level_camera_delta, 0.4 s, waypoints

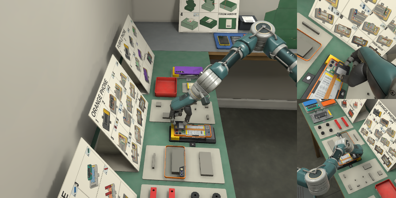R 114 783 905, 0 100 -4, -100 0 8, 16, tips 15 25 124, 15 68 125, 7 45 64, -10 43 57, -21 42 52. Base. Camera 833, -1 59 81, 100 2 0

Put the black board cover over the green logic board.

R504504493500500500485t500505499i500495499m500500500r500500500l500500501 B500500500
